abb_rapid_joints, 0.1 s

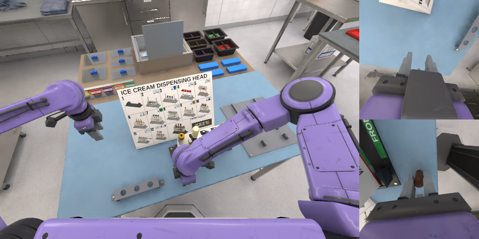R joints 99 14 54 123 -84 -66 22, 288 -21 34, 0 0 -100, -96 -29 0, 24. L joints 121 76 53 121 -57 -98 0, 421 320 177, -1 0 -100, -96 -29 0, 37. Torso joints 812. Base. Head 0 55. Camera 122 0 692, 58 0 -82, 0 -100 0
T_ROB_R: MoveAbsJ [99.0,13.8,53.8,123.1,-83.8,-66.5,21.6], vmax, fine, tool0;
T_ROB_R: g_MoveTo 24.0;
T_ROB_L: MoveAbsJ [121.5,76.0,53.2,121.2,-57.0,-97.7,-0.5], vmax, fine, tool0;
T_ROB_L: g_MoveTo 37.3;
Set_torso [812.1];
Set_base [0.0,0.0,0.0];
Set_head [0.0,54.9];

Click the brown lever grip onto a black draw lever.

T_ROB_R: MoveAbsJ [103.6,15.7,56.5,126.3,-78.2,-68.4,20.8], vmax, fine, tool0;
T_ROB_R: g_MoveTo 0.0;
T_ROB_L: MoveAbsJ [121.1,76.0,53.1,121.3,-57.5,-97.3,-0.6], vmax, fine, tool0;
Set_torso [815.0];
Set_head [0.1,54.7];
